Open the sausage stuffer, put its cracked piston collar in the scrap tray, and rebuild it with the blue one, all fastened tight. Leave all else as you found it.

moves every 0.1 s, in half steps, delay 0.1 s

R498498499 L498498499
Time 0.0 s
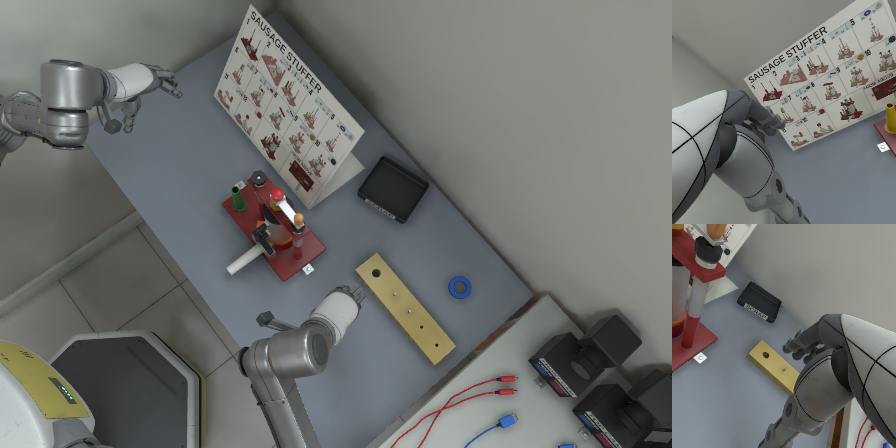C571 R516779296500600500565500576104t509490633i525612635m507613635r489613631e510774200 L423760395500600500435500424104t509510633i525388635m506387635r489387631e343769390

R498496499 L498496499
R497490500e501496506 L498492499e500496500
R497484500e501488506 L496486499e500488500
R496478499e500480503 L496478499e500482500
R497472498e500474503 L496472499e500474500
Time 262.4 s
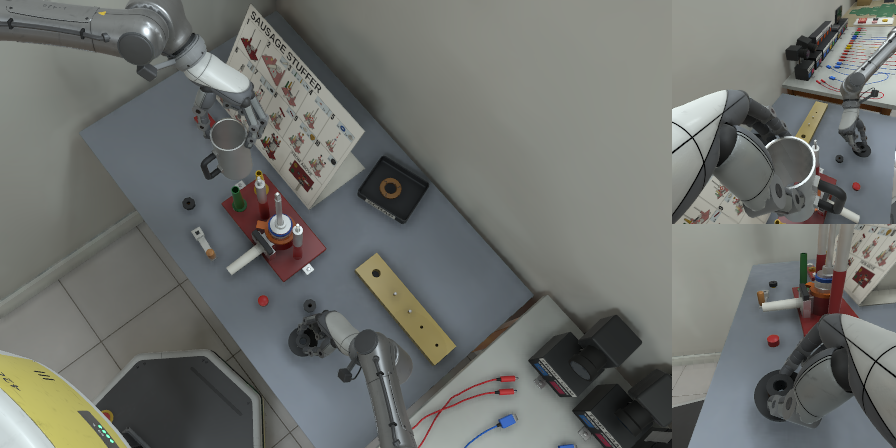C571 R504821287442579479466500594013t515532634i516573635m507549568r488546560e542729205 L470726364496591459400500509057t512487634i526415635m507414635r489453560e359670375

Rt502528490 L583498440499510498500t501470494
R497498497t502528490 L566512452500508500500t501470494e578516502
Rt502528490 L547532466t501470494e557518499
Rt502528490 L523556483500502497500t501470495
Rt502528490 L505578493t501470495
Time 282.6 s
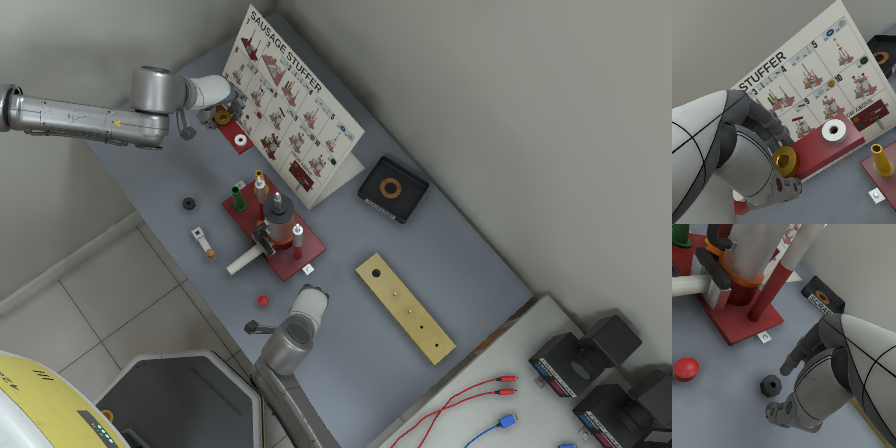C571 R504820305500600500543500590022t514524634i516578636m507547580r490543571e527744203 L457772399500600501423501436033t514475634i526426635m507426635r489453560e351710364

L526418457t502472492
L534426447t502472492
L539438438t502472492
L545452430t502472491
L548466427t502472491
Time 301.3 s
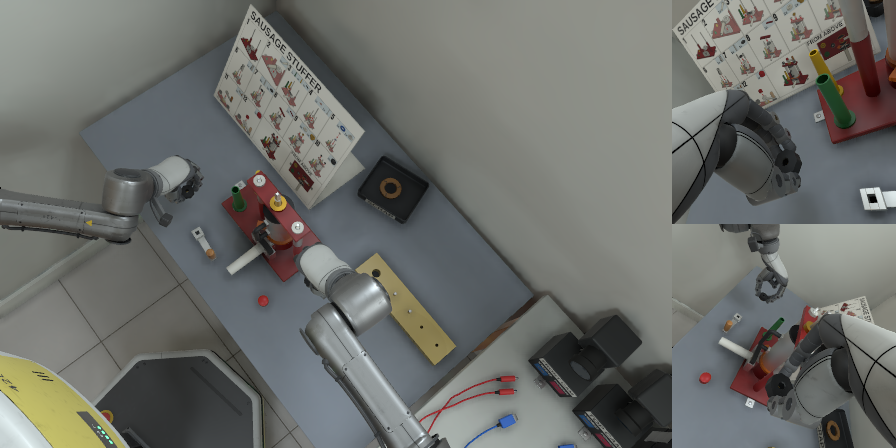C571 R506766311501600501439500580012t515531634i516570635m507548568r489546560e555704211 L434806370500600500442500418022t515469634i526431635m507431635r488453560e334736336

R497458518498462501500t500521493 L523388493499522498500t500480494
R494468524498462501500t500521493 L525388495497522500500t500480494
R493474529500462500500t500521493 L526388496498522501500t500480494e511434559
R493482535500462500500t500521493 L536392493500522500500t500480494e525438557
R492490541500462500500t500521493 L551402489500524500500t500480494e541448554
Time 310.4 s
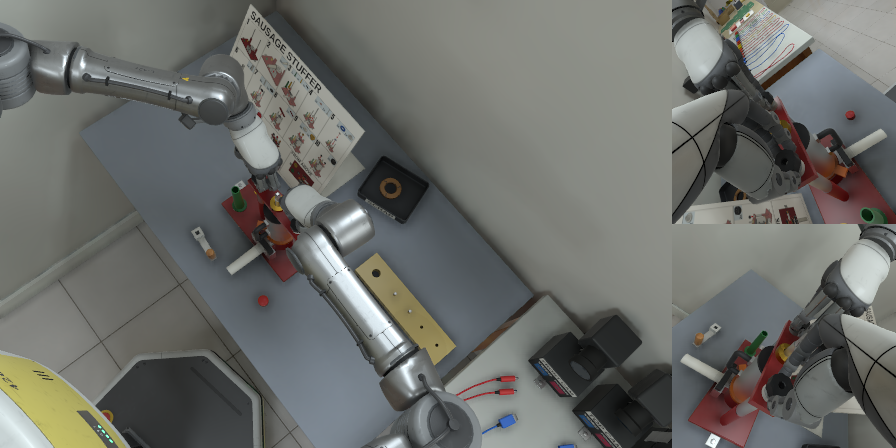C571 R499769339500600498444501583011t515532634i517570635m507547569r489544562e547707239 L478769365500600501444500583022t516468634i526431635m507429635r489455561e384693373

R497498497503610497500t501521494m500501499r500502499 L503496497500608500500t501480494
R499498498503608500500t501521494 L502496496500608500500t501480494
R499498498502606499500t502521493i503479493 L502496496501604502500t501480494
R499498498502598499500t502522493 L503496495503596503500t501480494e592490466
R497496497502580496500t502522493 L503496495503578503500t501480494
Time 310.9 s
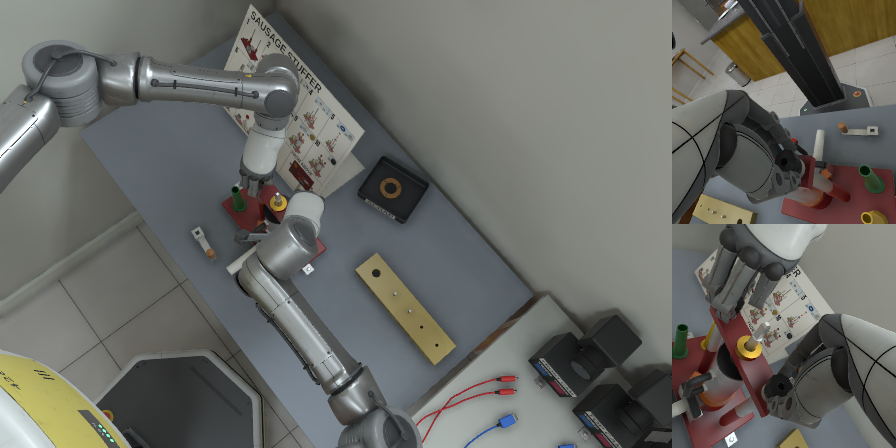C571 R499769339499600499537501593012t515531634i517570635m507549568r489547560e530732237 L478769365501600500535500594022t516468634i526431635m507429635r489453560e410694367

R497496497500558497500t502522493 L503496495501556502500t501480494
R499496498500532497500t502522493 L502496496501532502500t501480494
Rt502522493 L500496494t500480494m499511496
Rt502522493 Lt500480494
Rt502522493 Lt500480494
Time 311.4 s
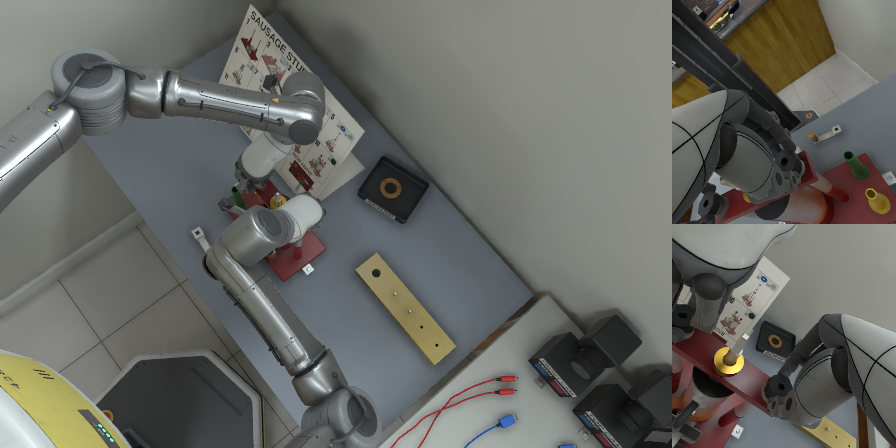C571 R499769339500600500573500568012t515531634i517570635m507549568r489547560e518739244 L478769365500600500571500570022t516468634i526431635m507429635r489453560e419693364

Rt502522493 L499498496t500480493
Rt502522493 Lt500480493
Rt502522493 Lt500480494
Rt502522493 Lt500480494
Rt502522493 L497498497t500480494
Rt502522493 Lt500480494
Rt502522493 Lt500480494
Rt502522493 Lt500480494
Rt502521493i502481493 Lt500481494m500510496
R500498497500504500500t501510498i501491498 L499498496500502500500t500491498i499504499m500505498
R499498498500506500500t500499500i501500500 L500496494500506500500t500501500i500499500m500500501e516492494
R499496498500494500500i501501500 L500496494500494500500m500499500e514482498
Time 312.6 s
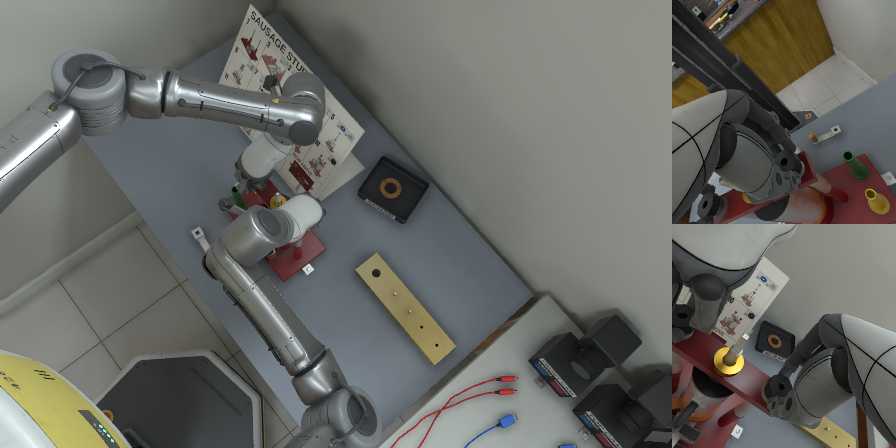C571 R499769339500600500574500567012t515531634i516570635m507549568r489547560e518739244 L478769365500600500572500570022t515468634i526431635m507429635r489453560e418693364

R499498496500472500500 L500496494500472500500i500499500m500499500e501486504
R500498497500444500500t500500499i500501500 L500498494500444500500t500500499i500499500m500499500
R500498497500418500500t500499500i500501500 L500498497500422500500t500501500i500499500m500498500
R500498497501402502500t499495500i500505500m500500501r500499501e586440459 L499498498499406498500t499505500i500495500m500495500r500501501
R499498496501394502500t499494500i499506500m500499506r500498505 L499498498500396497500t499506500i500494500m500495500r500502505
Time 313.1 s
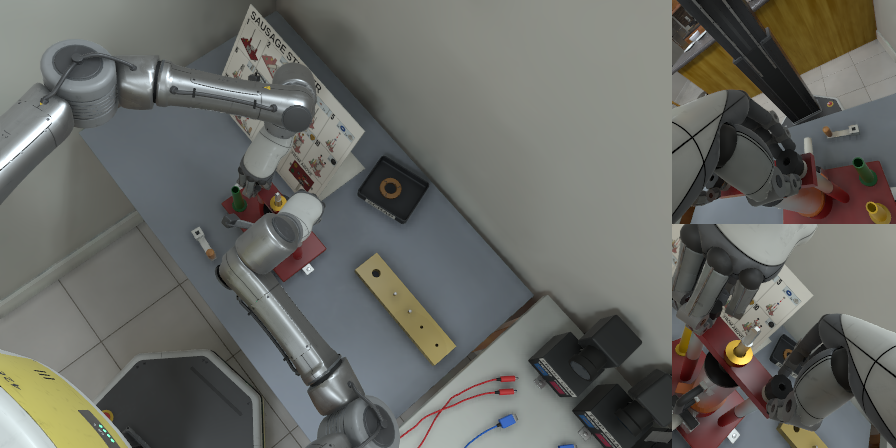C571 R499769339501600499545500589016t515528634i517572636m507549568r489547560e527734239 L478769365499600501543500590027t515471634i526429635m507427636r489453560e414691367

R499498496500392503500r500499506 L496498498500392497500t499506500r500503507
R500496497500390503500t500499500i500502500m500500506r500499506 L494498500499392498500t500502500r500503507
R502496499500392503500m500500506r500499506 L496498501499394498500r500501506
R502496499500398503500i500499500m500500506 L497498500500398497500e409486514
R503494500500404503500m500499504r500499503 L499498498500404497500r500500503
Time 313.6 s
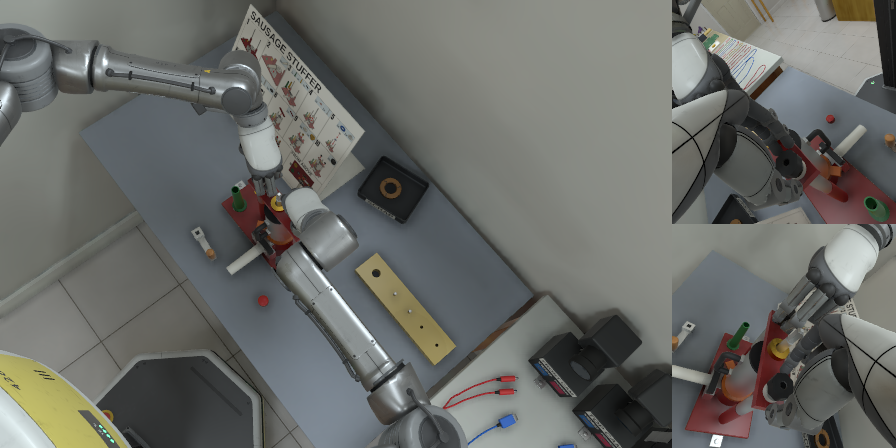C571 R499770339502600499443502582023t514523634i517578636m507548577r489544569e548704241 L478769365498600501443499582038t514477634i526423635m507423636r489457569e383691374

R502494499500408503500m500500502 L497498497500410497500
R499494498500410503500m500500501 L498498494500414497500e436538489
R497494497498408504500 L501498492502412496500e433606465
R496496498497402503500 L499498496502404496500e446634449
R496496498498396501500 L499498498503398497500
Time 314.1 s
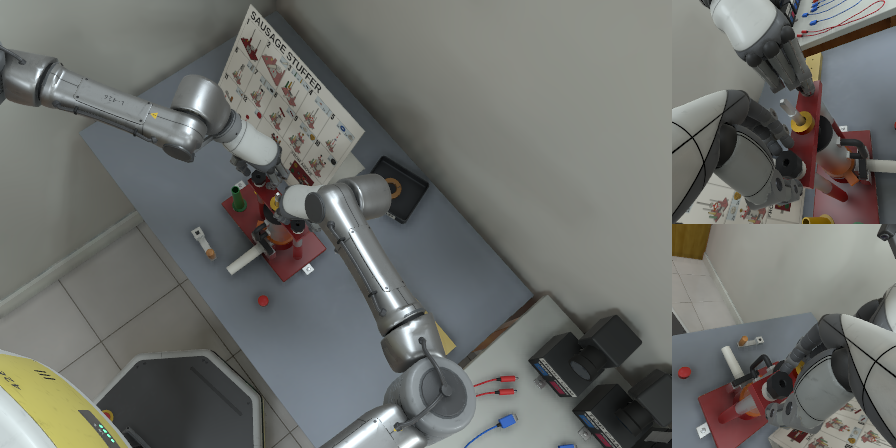C571 R499769339501600501402501521023t514524634i517578636m507547580r489543571e543697255 L478769364498600499402498522038t514477634i526423635m507422636r489457571e369698372

R497496497499394498500t500501500i500499500 L499498498503394497500t500499500m500501500
R499496496499394498500t501504500i500495500 L500498497504394499500t501495500i500504500m500505500
R499498496497398500500t501507500 L502498496503398500500i500507500
R499498496497414500500t501505500i500494500 L502498496503416500500t501495500i500505500m500506500
R499498496497436497500t501504500i500494500e442488546 L500498497504438502500t501496500i500505500m500506500
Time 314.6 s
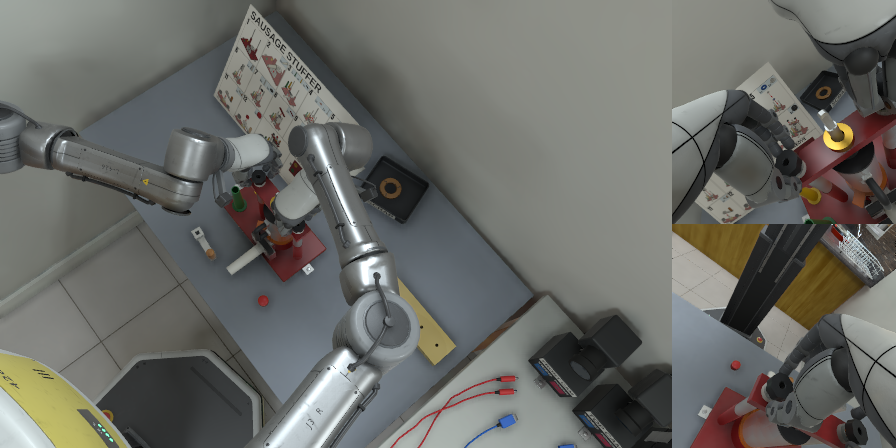C571 R499769340499600501426500433018t515527634i517574636m507547580r489543571e525695276 L478769365500600498425499434031t515473634i526426635m507426636r489457571e370726357

R499496496497474497500t501504500i500497500 L500498497504476502500t501496500i500504500
R499496496499518498500i500499499 L500498497503516500500t500499500i499500500m500501499
R500498494500556500500t500505499i501491498 L500500497501554502500t501491498i499503499m500504498r500500499
R500500494500582500500t501512496i502483495m500500497r500501497e553512455 L500500497501580502500t501483495i499507498m500508497r500500497e454440544
R502498496500598500500t502520493i503477493r500500497 L500498497500596500500t502479493i499510497m500510496
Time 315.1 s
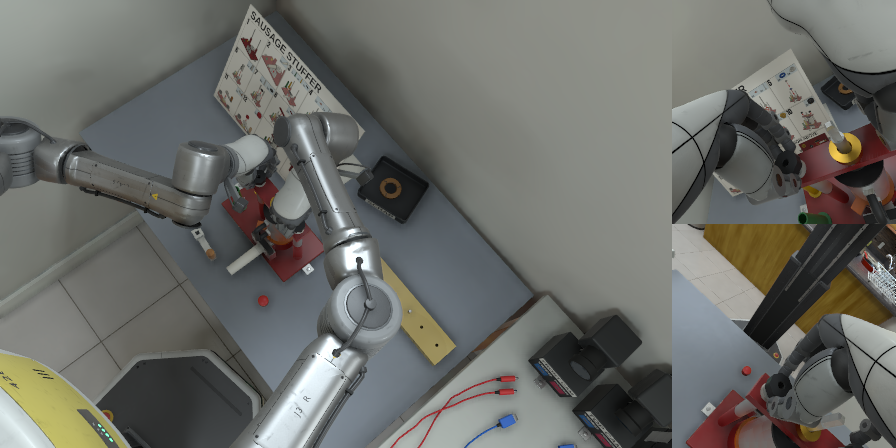C571 R499769340500600500432500427013t515530635i517572636m507547580r489543571e522695278 L478769365500600500430500428025t515470634i525430635m507430635r489457571e372728356

R502498496500604500500t502521493m500500496r500500497 L500498497500604500500t502480493r500500497
R502498496501604502500t502521494i503478493m500500497r500500497e571514414 L500498497499604498500t502479494i498510497m500511496r500500497
R503498495504602502500t502521494m500500497r500500497 L500498497499602498500t501479494r500500497
R503498495503600500500t502521493m500500497r500500497 L499498498497598500500t502479494r500500497
R503498495501598502500t502521493m500500497r500501497 L500498500498594501500t502479494m499510497r500499497
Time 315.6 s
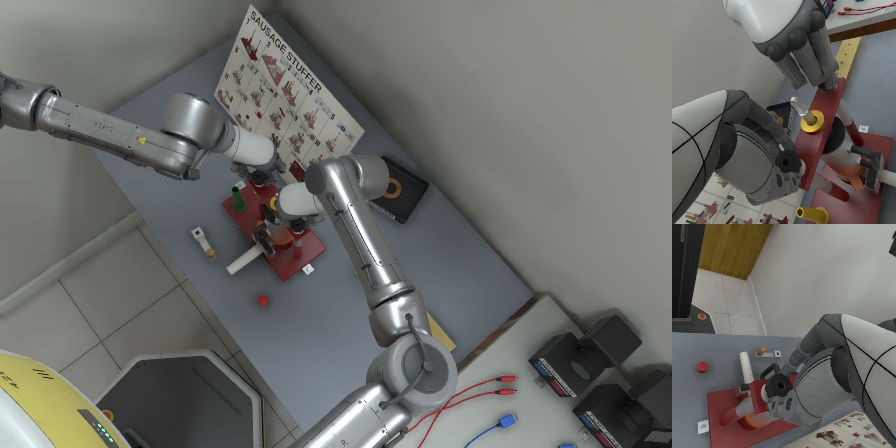C571 R499769340501600499400501509011t515531634i516570636m507547575r489544566e541697258 L478769365499600501401499511022t515469634i526431635m507431635r489457566e367703369

R502500496501598502500t502520493m500500497r500501497e534518429 L500498500500592500500t501479493r500499497e570470511
R499500496503598500500t501520493m500500497r500501497e508574423 L500498497500596500500t501479493r500499497
R499498496503602500500t501520494i504477492m500500497e481614425 L500498497498602501500t501480494m500510496
R499498496503606500500t501520493m500500497r500501498 L503498497498606501500t501480494r500499498
R499498496504608499500t501520493m500501498 L502498496498608501500t501480494
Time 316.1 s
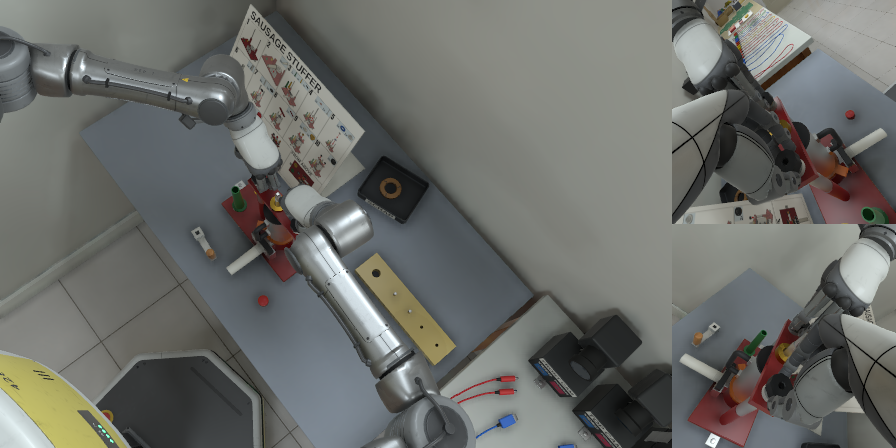C571 R499769339500600498446502584011t515531634i516570636m507548570r489545562e546710238 L478769365500600501445499583022t515468634i526430635m506431635r489455562e384694373

R497498497503610497500t501520493m500501498r500502499 L500496497500608503500t501480494r500498499
R497498497502608499500t501521494 L500498497500606503500t501480494e616494467
R497498497502606499500t501521494i503479493 L502498496501604502500t501480494
R497498497500598497500t501521494 L502496496501596502500t501480494
R497498497500578497500t501521493 L502496496501576502500t501480494
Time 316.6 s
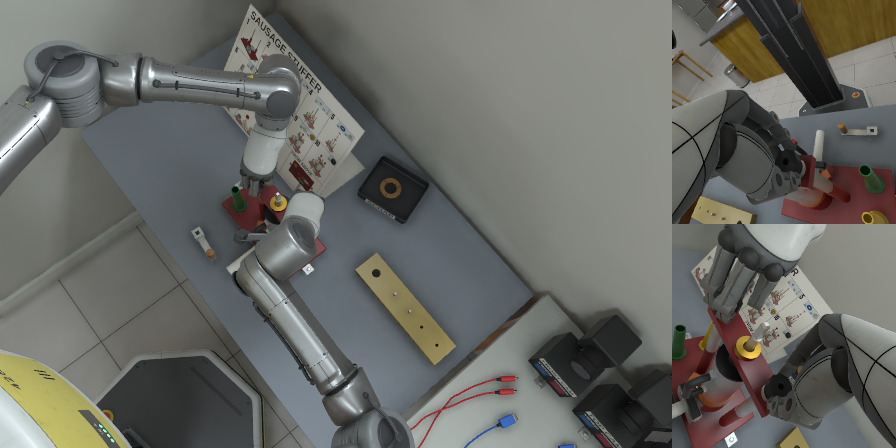C571 R499769339499600500539501592012t515531634i516569635m507549567r489547560e527735237 L478769365501600500537500593022t515468634i526430635m506431635r489453560e410694367

R497498497500554497500t502521493 L502496496501554502500t501480494e547492481
R497496497500528497500t501521493 L500496494501530502500t500480494
R499498498499510498500t501521493 Lt500480494
Rt501521494 L502496496501502502500t500480493
Rt501521493 Lt500480493
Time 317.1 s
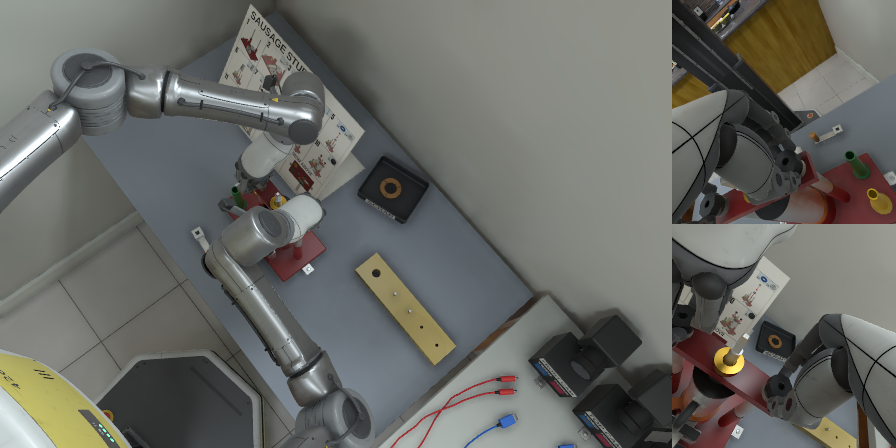C571 R499769339500600500573500568012t515531634i516569635m507549567r489547560e516741243 L478769365500600499571500570022t515468634i526430635m506431635r489453560e418693364

Rt501521493 Lt500480494
Rt501515496i503485496 Lt500486496i499508498m500507497
R500496497500504500500t500504499i501496499 L499496496500506500500t500496499i500502499m500502499
Rt500499500i500501500 L499496496500504500500t500501500i500499500m500499500
R499498498500484500500 L500496497500484500500
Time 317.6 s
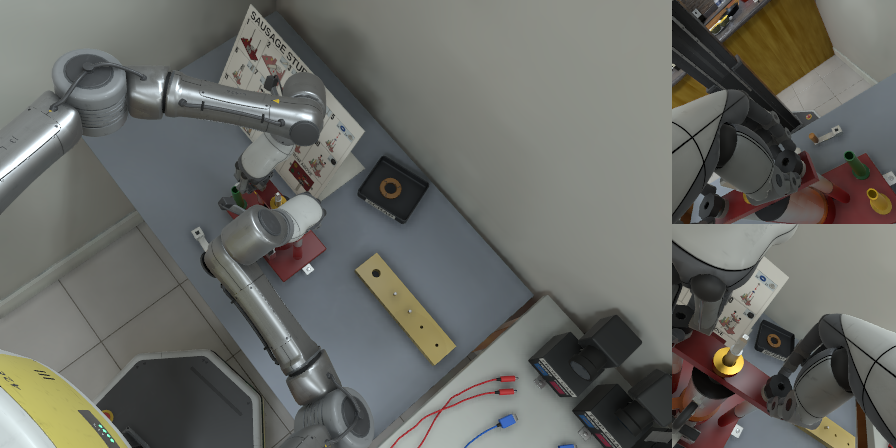C571 R499769339500600500574500567013t515530634i517570636m507549567r489547560e515741243 L478769365500600499573500569023t515469634i526430635m507430635r489453560e419693364

R499498498500458500500i500501500 L500498497502458499500i500499500m500499500
R499498496500430500500t500499500e568466463 L499498496503432500500t500501500i500499500m500499500
R500498497500410500500t500497500i500503500 L499498496500412500500t500503500i500497500m500497500
R500498497501398502500t499494500i500507500m500499504r500498503 L499498498499400498500t499506500i500494500m500493500r500502503e425508527
R497498497500392503500t499494500m500498507r500499505 L494500500499394498500t499506500m500494500r500503507
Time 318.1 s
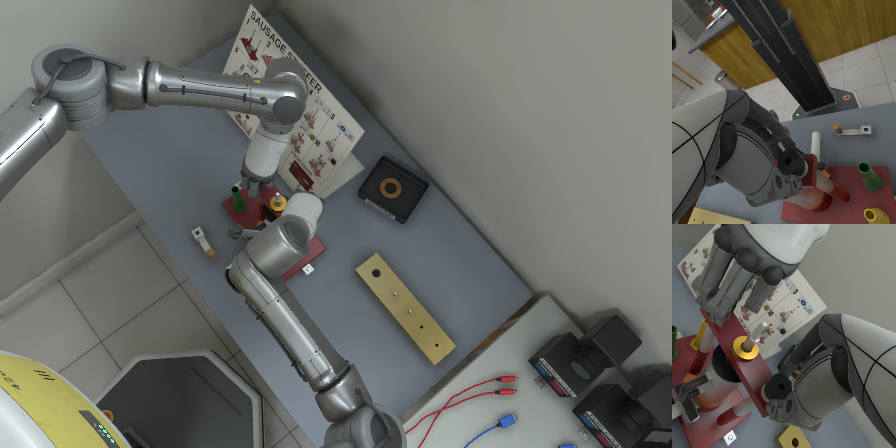C571 R499769339501600499528501596018t515527634i516574636m507549567r489547560e527735237 L479769364500600501526499597030t515473634i526427635m507427636r489453560e411694367

R499496496500390503500t500498500i500503500m500498508r500499506 L494498500499392498500t499504500r500503507
R500496497501392504500m500499508r500499506 L496498498499394498500t500501500r500501506e398502519
R502496499501394504500m500501506r500499505 L497498500500394497500t500499500i499500500r500500504
R504496499500396503500r500498504 L497498500502396499500r500500503
R503494500500400503500r500499503 L497500497500400497500r500500502
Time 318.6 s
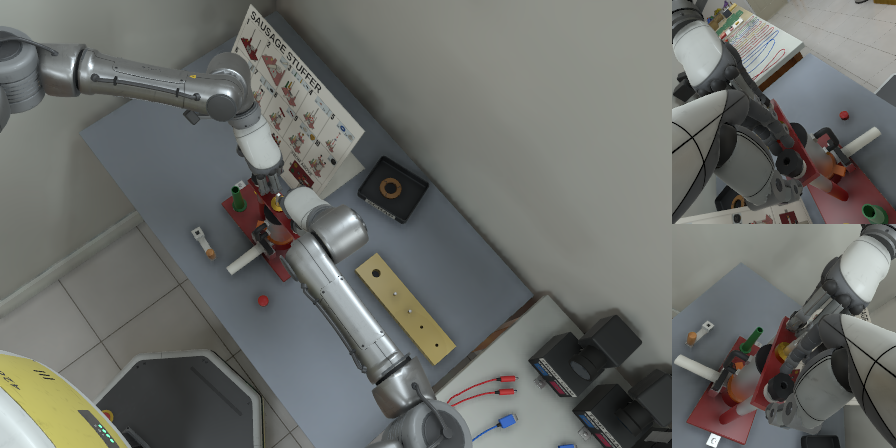C571 R499770339502600500435501576023t514524634i516578636m507547579r489545569e546710238 L478769365499600501435499576038t514477634i526422635m507422636r489456570e384694373

R500494500500402503500 L498500494500406497500e430526491
R496494498500398503500 L498498491500404497500e435588466
R495494497498394501500 L499496493502398496500e448624447
R495494497498390501500 L499498496502392496500
R497496497497390500500i500498500 L500498497503390497500m500501500
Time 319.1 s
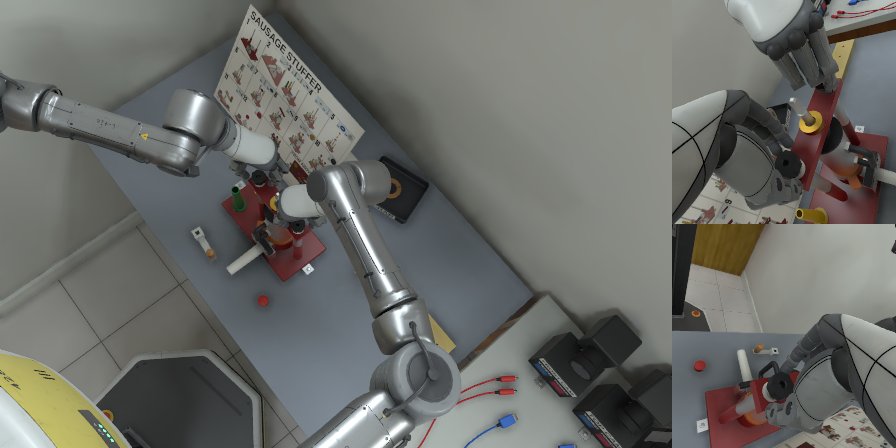C571 R499770339501600501400501494023t514524634i516578636m507547580r489544571e540699258 L478769365499600499400499496038t514476634i525423635m507422636r489456571e366707368

R499498498497394500500t501504500i500494500 L502500499504394499500t501496500i500503500m500505500
R499498496497398500500t501507500i500493499 L502498496504400499500t501493500i500507500
R499496496497414500500t501505500i500493499 L502498496503416500500t501496500i500509500m500506500
R499496496497436497500t501504500i500494500e444482548 L500498494503436500500t501496500i500504500m500506500
R499498496499474498500t501503500i500499500e472472529 L502498496503474500500t500500499i501500500m500501500
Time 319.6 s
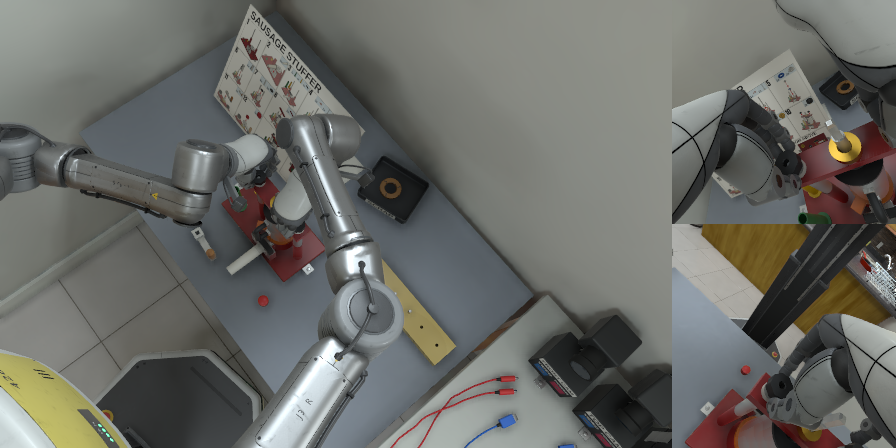C571 R499769340499600500441500420014t515529634i516572635m507547580r489544571e521696279 L478769365501600499438500421027t515472634i525430635m507428636r489456571e373732353

R500496497499518498500t500502499i500498499 L502498496503516503500t501491498i500502499m500503498r500500499
R502498496499556498500t501510498i502490497m500500498r500500498 L500500497501556502500t501483496i499507498m500506497r500500497
R500500494500582500500t501517495i503482494m500500496r500500497 L500498497500582500500t502479494i498509497m500509496e449438548
R502498496503598500500t501520494i503479493r500500497 L500498497500596500500t501481494r500500497
R502498496501604502500t502521494m500500497r500500497 L500498497500602500500t501480494i499510497m500509497r500500497
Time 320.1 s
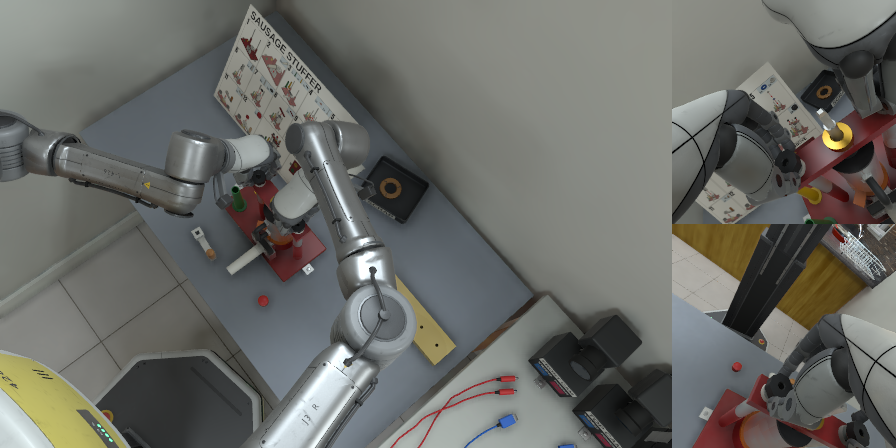C571 R499769340501600500415500447012t515531634i517570635m507548577r489544569e526694276 L478769365499600500414499449022t515469634i525430635m507431634r489456568e369727356

R502498496501606502500t502520494m500500497r500500497 L500498497499604498500t501481494r500500497
R502498496501606502500t502520494m500500497r500500497 L500498497499604498500t501481494r500500497
R502498496501604502500t501520494m500500497r500501497e558502417 L499498498497600500500t501480494r500499497
R503498495503602500500t501520494m500500497r500501497 L500498500497598500500t501480494r500499497
R502500496503600500500t501520494m500500497r500501497e533522425 L502498499498596501500t501480494r500499497
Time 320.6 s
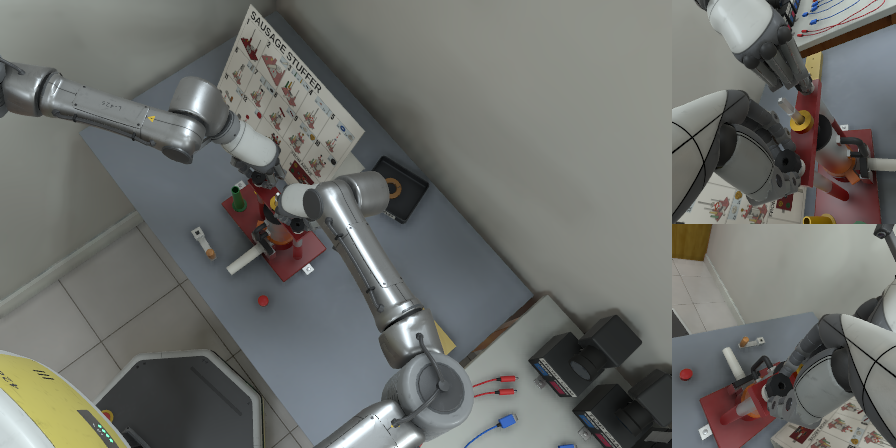C571 R499769340501600498408502538011t515532634i516570635m507548572r489544565e544696254 L478769365499600501408499538022t515468633i526430635m507431635r489456564e369701371

R499500496504598502500t501519494m500500497r500501497e508574423 L500498497500598500500t501481494r500499498
R499498496504600502500t501519494m500500497 L502498496497600500500t501481494r500499498
R499498496503604500500t501519494m500501498r500501498e465612446 L502498496498604501500t501481494r500499499
R497498497503608500500t501519494r500501499 L502498496498606501500t501481494r500499499
R497498497504610499500t501519494 L502498496500608503500t501481494
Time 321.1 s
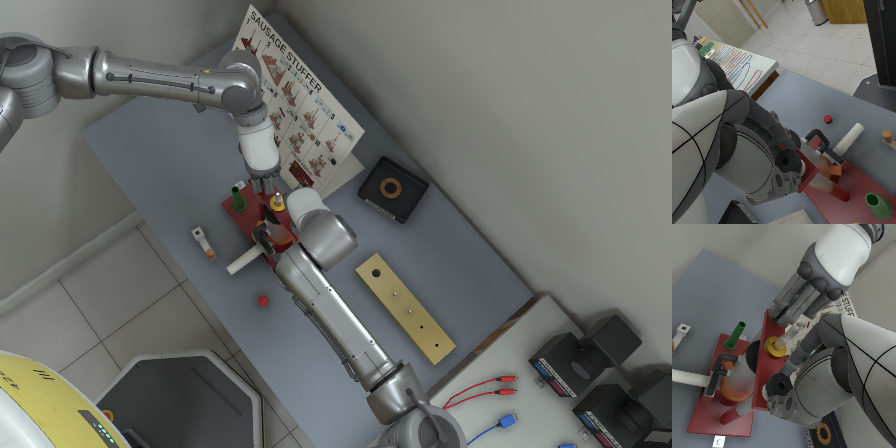C571 R499769339500600498474502597011t516532634i516571635m507548568r489546561e545713236 L478769365501600501473500596022t516468633i526430635m507431635r489454560e390696372

R499498498503608497500t501519494 L502498496500606503500t501481494
R499498498502604499500t501519494 L499498496501602502500t501481494
R499498498502596499500t501519494e421554546 L499496496501594502500t501481494
R499498498500576497500t501520494 L500498494501574502500t501481494e564486477
R499496498499552496500t501520494 L500498494501552504500t501481494
